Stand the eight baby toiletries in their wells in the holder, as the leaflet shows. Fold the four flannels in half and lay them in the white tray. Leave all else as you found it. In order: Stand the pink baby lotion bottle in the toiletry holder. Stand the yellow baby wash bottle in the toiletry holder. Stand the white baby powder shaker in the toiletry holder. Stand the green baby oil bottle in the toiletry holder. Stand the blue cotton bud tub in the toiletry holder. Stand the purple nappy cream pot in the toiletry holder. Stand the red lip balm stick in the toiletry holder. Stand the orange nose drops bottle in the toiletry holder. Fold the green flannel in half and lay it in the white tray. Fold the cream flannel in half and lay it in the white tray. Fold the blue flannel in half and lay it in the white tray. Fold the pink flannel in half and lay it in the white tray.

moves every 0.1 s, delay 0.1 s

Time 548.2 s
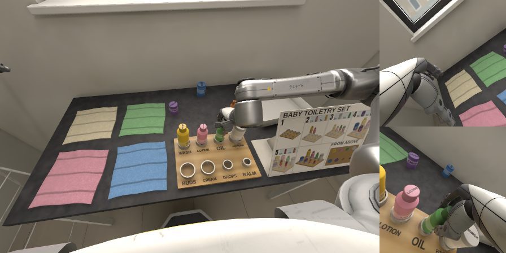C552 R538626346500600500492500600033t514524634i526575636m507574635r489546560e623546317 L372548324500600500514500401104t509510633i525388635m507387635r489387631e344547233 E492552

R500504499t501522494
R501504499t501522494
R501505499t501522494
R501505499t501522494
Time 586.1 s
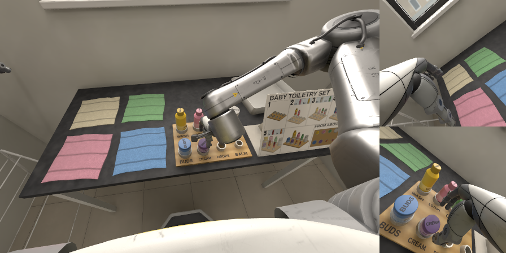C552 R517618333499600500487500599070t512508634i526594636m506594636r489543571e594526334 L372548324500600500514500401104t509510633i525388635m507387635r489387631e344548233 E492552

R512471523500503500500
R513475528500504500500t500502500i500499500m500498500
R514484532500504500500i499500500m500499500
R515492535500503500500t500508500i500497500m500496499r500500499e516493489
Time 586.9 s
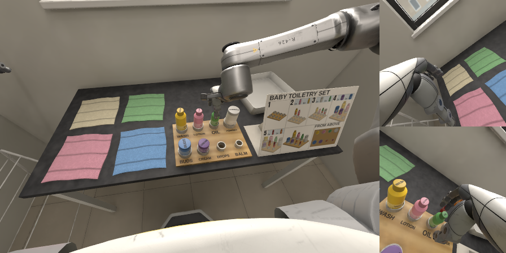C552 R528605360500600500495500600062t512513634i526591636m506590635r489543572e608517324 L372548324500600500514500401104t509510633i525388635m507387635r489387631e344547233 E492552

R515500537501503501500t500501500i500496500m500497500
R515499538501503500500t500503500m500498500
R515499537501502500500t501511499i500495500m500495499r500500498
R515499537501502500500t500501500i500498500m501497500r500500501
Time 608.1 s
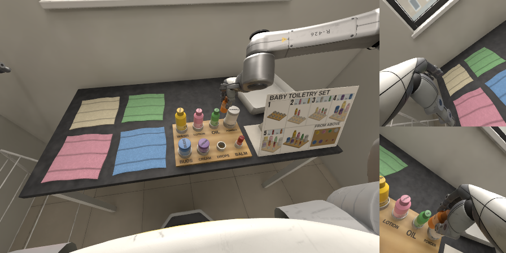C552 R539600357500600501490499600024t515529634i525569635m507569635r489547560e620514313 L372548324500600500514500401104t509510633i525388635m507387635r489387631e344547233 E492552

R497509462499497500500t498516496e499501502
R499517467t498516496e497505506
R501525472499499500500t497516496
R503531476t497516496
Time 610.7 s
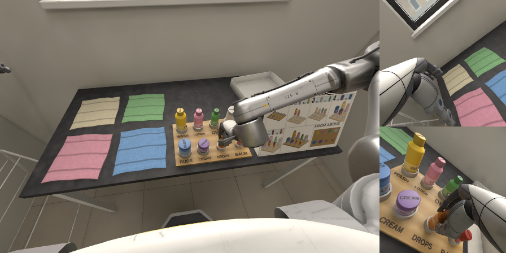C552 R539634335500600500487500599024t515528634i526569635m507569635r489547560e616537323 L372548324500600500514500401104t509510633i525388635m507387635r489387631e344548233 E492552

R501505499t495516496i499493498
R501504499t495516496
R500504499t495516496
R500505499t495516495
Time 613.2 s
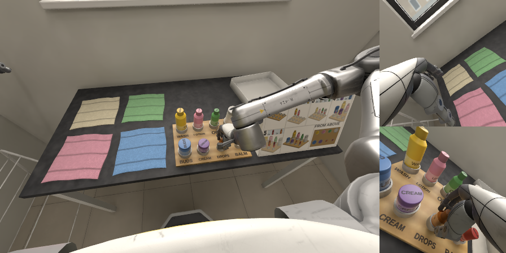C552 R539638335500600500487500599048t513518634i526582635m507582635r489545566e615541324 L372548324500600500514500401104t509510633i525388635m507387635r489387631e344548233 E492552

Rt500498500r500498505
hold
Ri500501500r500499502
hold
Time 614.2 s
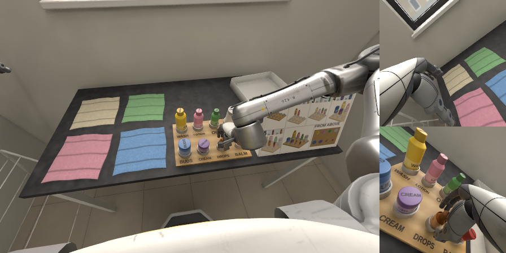C552 R539633335500600500487500599053t513516634i525585635m507585635r489543571e616537322 L372548324500600500514500401104t509510633i525388635m507387635r489387631e344548233 E492552

R501464500
R500460501
R497461508
R494464515e498471494
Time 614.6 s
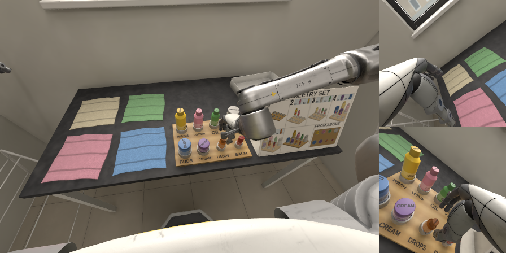C552 R538619336500600500487500599053t513516634i525586635m507585635r489543571e618525318 L372548324500600500514500401104t509510633i525388635m507387635r489387631e344548233 E492552

R492467522
R490472526
R487482530
R484491533
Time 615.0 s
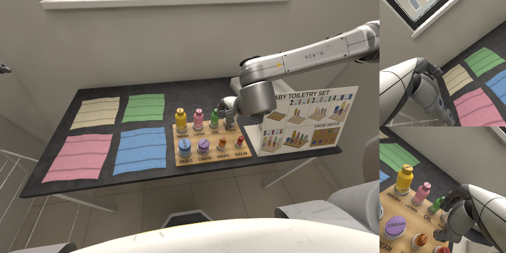C552 R533605348500600500487500599053t513516634i525586635m507586635r489543571e616517318 L372548325500600500514500401104t509510633i525388635m507387635r489387631e344548233 E492552

R482497536
R481499536
R481499536
R482499536e478503515
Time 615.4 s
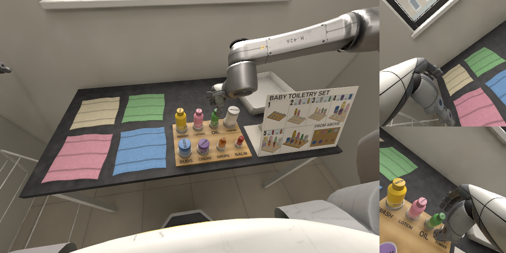C552 R526604362500600499487501599053t513516634i525586635m507586635r489543571e608518325 L372548324500600500514500401104t509510633i525388635m507387635r489387631e344548233 E492552

R482500536
R482500536
R481499536
R482499535
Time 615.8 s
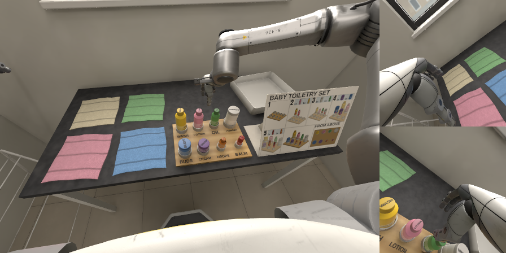C552 R518604378500600499487501599053t513516634i525586635m507586635r489543571e598520331 L372548324500600500514500401104t509510633i525388635m507387635r489387631e344548233 E492552

R485500530
R488500525
R492500517
R496500510
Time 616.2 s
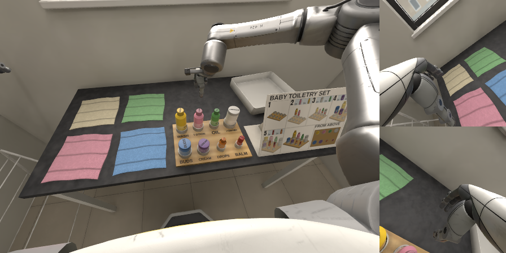C552 R510604391500600499487501599053t513516634i525586635m507586635r489543571e590523335 L372548324500600500514500401104t509510633i525388635m507387635r489387631e344548232 E492552

R499500504
hold
hold
R502499499
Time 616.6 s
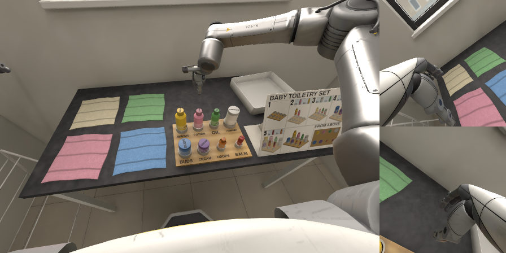C552 R510604393500600500487500599053t513516634i525586635m507586635r489543571e589523335 L372548324500600500514500401104t509510633i525388635m507387635r489387631e344548233 E492552

R502494499e498494501 L501494499e500494501
R501486499e497486501 L501486499e500486501
R501478499e498481501 L502478498e500479501
R501475498e498479501 L502474498e500475502
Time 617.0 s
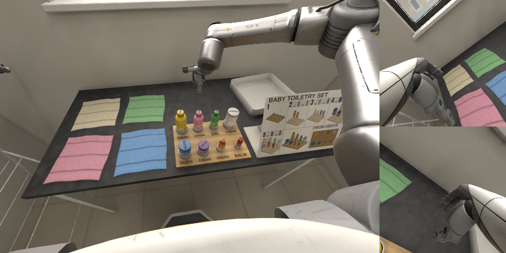C552 R510604393500600500487500599053t513516634i525586635m507586635r489543571e589524335 L372548324500600500514500401104t509510633i525388635m507387635r489387631e344549232 E492552

R501474499e498477501 L501473498e500474502
R501478499e498480501 L501477499e500478501
R501484499e498484502 L501484499e500483501
hold
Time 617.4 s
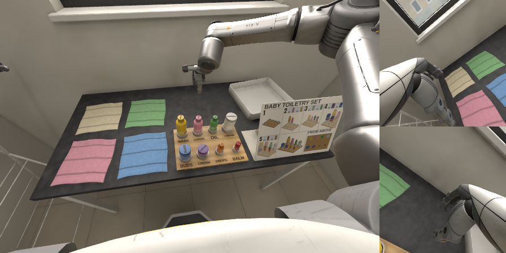C552 R510605393500600500487500599053t513516634i525586635m507586635r489543571e589524335 L372549324500600500514500401104t509510633i525388635m507387635r489387631e344549233 E492552

hold
hold
hold
R502498499
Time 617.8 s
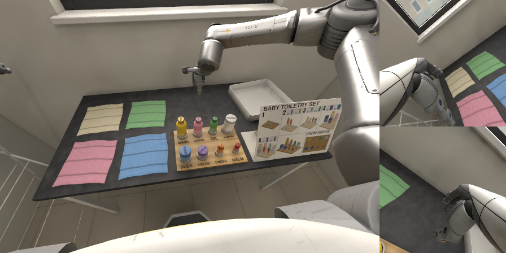C552 R510605393500600500487500599053t513516634i525586635m507586635r489543571e589523335 L372549324500600500514500401104t509510633i525388635m507387635r489387631e344548232 E492552

B501501500
B505508500
B512521500
B519533500
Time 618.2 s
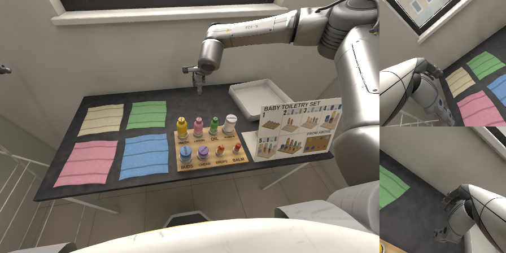C552 R509605393499600500487500599053t513516634i525586635m507586635r489543571e588523336 L372548325499600500514500401104t509510633i525388635m507387635r489387631e344548233 E492552

B523539500
B523537500
B517528500
B508514500
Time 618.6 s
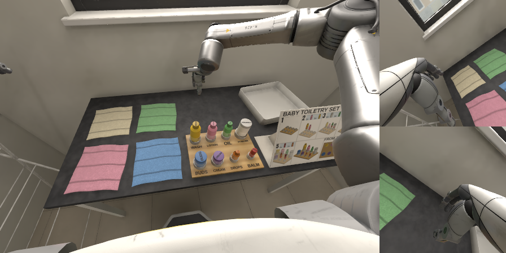C552 R511605392501600500487500599053t513516634i525586635m507586635r489543571e592523334 L373550324501600499514499401104t509510633i525388635m507387635r489387631e347548231 E492552

hold
B500500500
B501501500
B502503500
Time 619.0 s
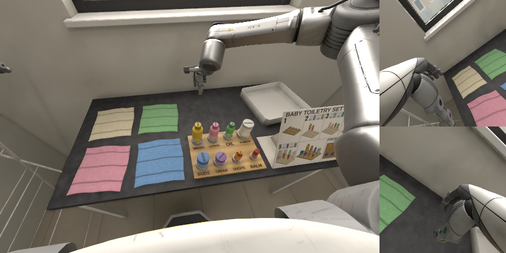C552 R510604393499600500487499599053t513516634i525586635m507586635r489543571e588523336 L372547324499600500514500401104t509510633i525388635m507387635r489387631e342548233 E492552

B503504500
B503505500
B503506500
B503506500
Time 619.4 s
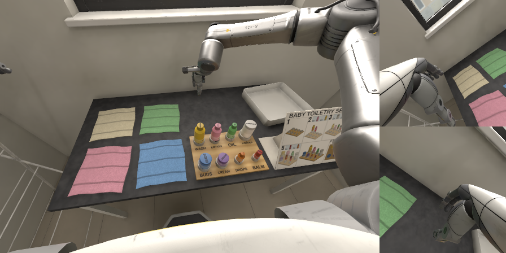C552 R510605393500600500487500599053t513516634i525586635m507586635r489543571e590523335 L372549324500600500514500401104t509510633i525388635m507387635r489387631e345548232 E492552

B504506500
B504507500
B505508500
B505508500
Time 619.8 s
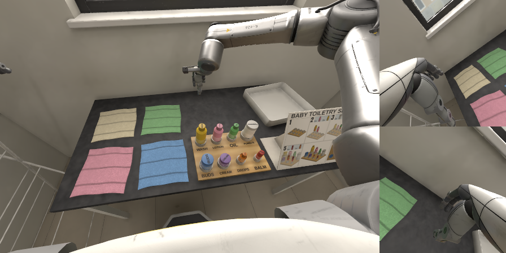C552 R510605393500600500487500599053t513516634i525586635m507586635r489543571e590523335 L372549324500600500514500401104t509510633i525388635m507387635r489387631e345548232 E492552

B505508500
B505509500
B506509500
B506509500
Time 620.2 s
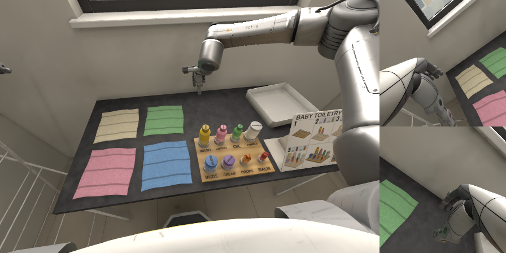C552 R510605393500600500487500599053t513516634i525586635m507586635r489543571e589523335 L372549324500600500514500401104t509510633i525388635m507387635r489387631e344548233 E492552

B505509500
B505509500
B505509500
L502498498 B505509500
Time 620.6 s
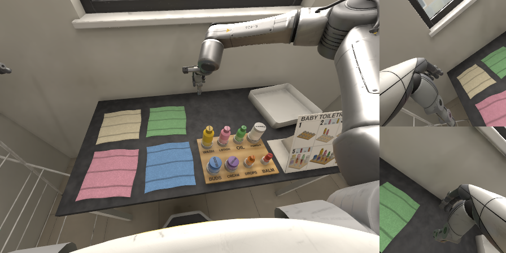C552 R510605393500600500487500599053t513516634i525586635m507586635r489543571e589523335 L372549324500600500514500401104t509510633i525388635m507387635r489387631e344548232 E492552

B505509500
B505508500
B505507500
B504507500
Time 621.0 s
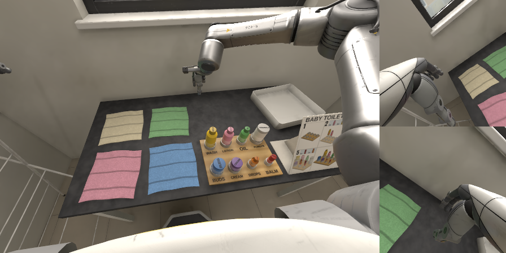C552 R510605393500600500487500599053t513516634i525586635m507586635r489543571e589523335 L372549324500600500514500401104t509510633i525388635m507387635r489387631e345548232 E492552

B504506500
B503506500
B503505500
B502504500
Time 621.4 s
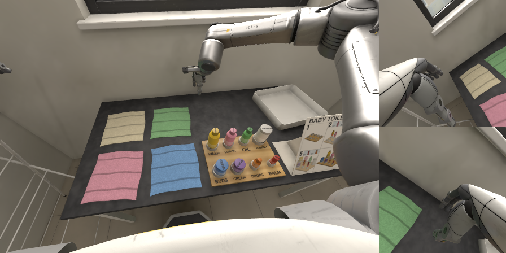C552 R510605393500600500487500599053t513516634i525586635m507586635r489543571e590523335 L372549324500600500514500401104t509510633i525388635m507387635r489387631e345548232 E492552

B502503500
B502502500
B501501500
hold
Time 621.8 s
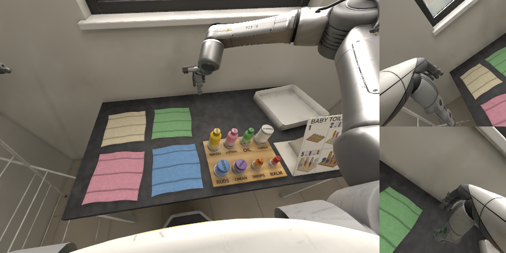C552 R510605393500600500487500599053t513516634i525586635m507586635r489543571e589523335 L372549324500600500514500401104t509510633i525388635m507387635r489387631e344548232 E492552

B500501500
hold
B501502500
B502503500
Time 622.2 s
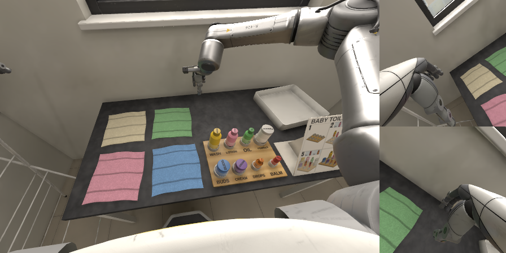C552 R510605393500600500487500599053t513516634i525586635m507586635r489543571e589523335 L372548324500600500514500401104t509510633i525388635m507387635r489387631e344548233 E492552

B502503500
B502503500
B502504500
B503504500
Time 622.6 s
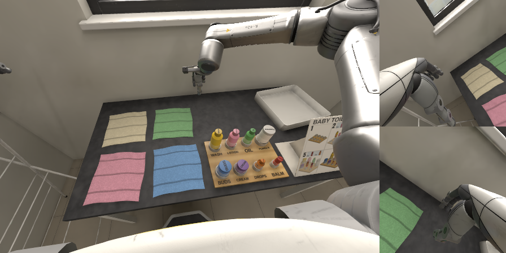C552 R510605393500600500487500599053t513516634i525586635m507586635r489543571e589523335 L372549324500600500514500401104t509510633i525388635m507387635r489387631e344548232 E492552

B503504500
B503505500
B502505500
B502504500
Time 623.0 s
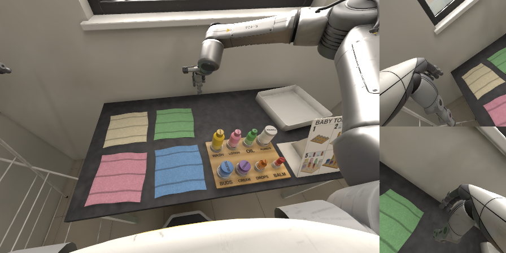C552 R510605393500600500487500599053t513516634i525586635m507586635r489543571e589523335 L372549324500600500514500401104t509510633i525388635m507387635r489387631e344548232 E492552

B502503500
B502503500
B502503500
hold
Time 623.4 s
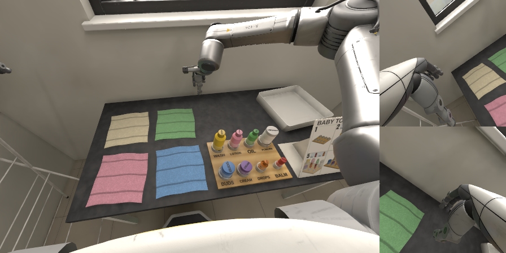C552 R510605393500600500487500599053t513516634i525586635m507586635r489543571e589523335 L372548324500600500514500401104t509510633i525388635m507387635r489387631e344548233 E492552

B501501500
hold
hold
hold
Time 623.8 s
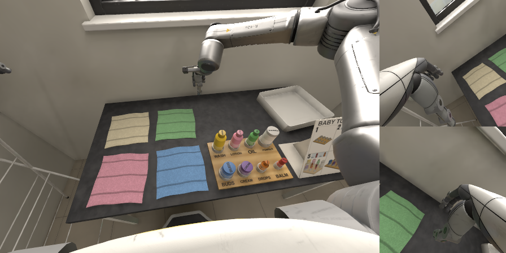C552 R510605393500600500487500599054t513516634i525586635m507586635r489543571e589523335 L372548324500600500514500401104t509510633i525388635m507387635r489387631e344548232 E492552

Rt500498501i500503501m500501500
Rt498492502i500510502m500507501r500498510
Rt497483501i500519501m500516501r499505535
Rt497479498i499520499m500522500r497540556
Rt498483498i499512499m500519499r497565547
Ri500508498r499555522
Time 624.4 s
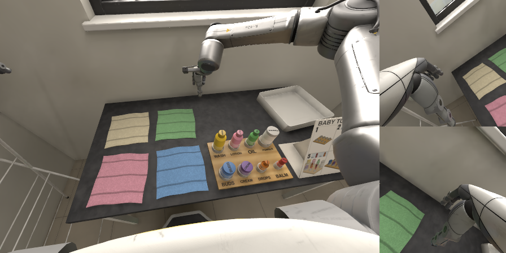C552 R510605393500600500487500599099t509494634i525609636m507608636r485579630e589523335 L372548324500600500514500401104t509510633i525388635m507387635r489387631e344548232 E492552

Rr503526502
Rr502514498
hold
Ri500503499 L500499500
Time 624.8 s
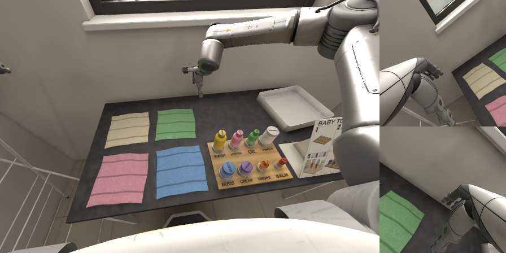C552 R510605393500600500487500599103t509490633i525609636m507612635r488610632e589523335 L372548324500600500514500401104t509510633i525388635m507387635r489387631e344548232 E492552

L500499503502501502500
L499498507504503504500
L498498513506504505500
L497497519509506507500
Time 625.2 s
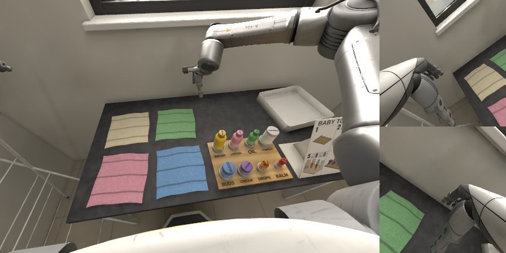C552 R510605393500600500487500599103t509490633i525610636m507612635r488613631e589523335 L371548327496600504511504401104t509510633i525388635m507387635r489387631e344548234 E492552

L496497523511508510500
L496495527513510514500e501503508
L497493531515511518500e501505509
L499490533516513521500e501507511
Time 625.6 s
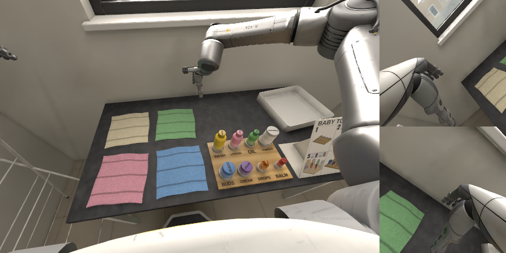C552 R510605393500600500487500599103t509490633i525610636m507612635r488613631e589523335 L369546341478594524493523403104t509510633i525388635m507387635r489387631e344551237 E492552

L502488534517516525500e502508513
L505484535518517531500e502507513
L511483534519519537500e502508513
L519483532519521542500e502508512
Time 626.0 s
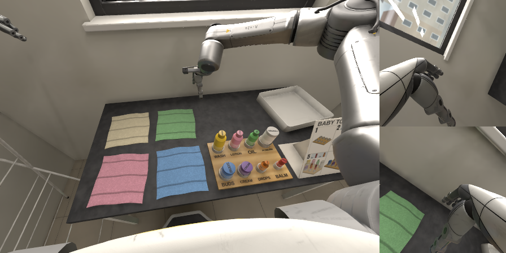C552 R510605393500600500487500599103t509490633i525610636m507612635r488613631e589523335 L370539358451568554456534417104t509510633i525388635m506387635r489387631e345552241 E492552

L527482529519522548500e502505512
L537484525519523554500e502506512
L548489519519524558500e503506514
L560496512519525563500e502504511
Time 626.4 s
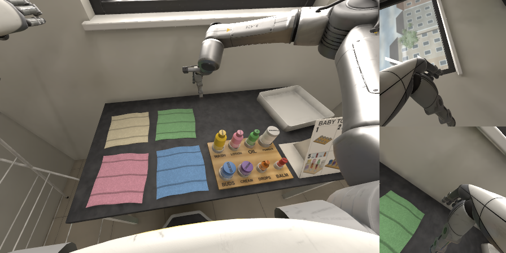C552 R510604393500600500487500599103t509490633i525610636m507612635r488613631e589523335 L381530370442514581419507441104t509510633i525388635m506387635r489387631e346553246 E492552

L570507503521527568500e502501510
L576517494522528571500e502499510
L574525487523527570500
L567530482525526568500
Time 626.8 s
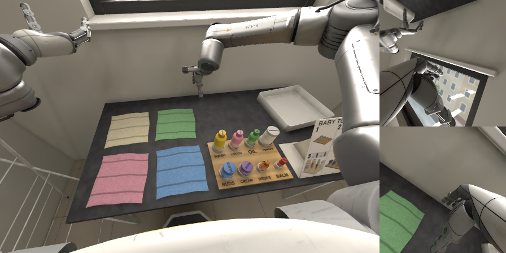C552 R510604393500600500487500599103t509490633i525610636m507612635r488613631e589523335 L413532370498451587430438463104t509510633i525388635m506387635r489387631e347552250 E492552

L559535481528526566500
L555539484530528565500
L555546488532530564500
L555554494530532560500e514496544
